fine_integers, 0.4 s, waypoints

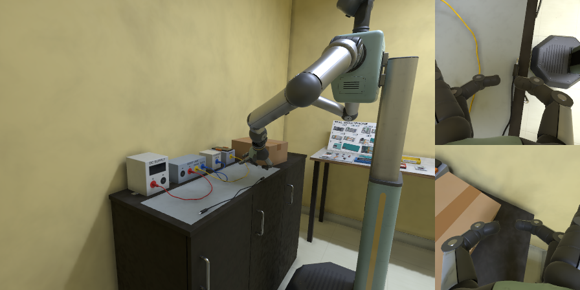R 588 -278 1138, 82 6 -57, 32 -87 37, 21, tips 0 -20 129, 23 102 129, 0 18 131, -23 103 129. L 395 232 931, 19 -56 -81, -98 -8 -17, 19, tips 0 19 128, 23 -102 129, 0 -18 130, -23 -99 132. Base. Camera -95 1273 1270, 58 -79 -20, -81 -59 1
58811,-27752,113809,25402,7036,13441,2100,0,-2024,12914,2303,10237,12942,0,1846,13110,-2303,10254,12903,39549,23198,93120,19723,-19123,7954,1941,0,1909,12848,2303,-10236,12938,0,-1802,13049,-2303,-9933,13207,0,0,0

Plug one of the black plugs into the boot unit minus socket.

58831,-27775,113803,25404,7031,13453,2157,0,-2012,12919,2303,10249,12965,0,1795,13120,-2303,10228,12932,38756,23794,89856,18772,-20028,7392,1941,0,1977,12863,2303,-10275,12897,0,-1812,13042,-2303,-10288,12855,2,10,0
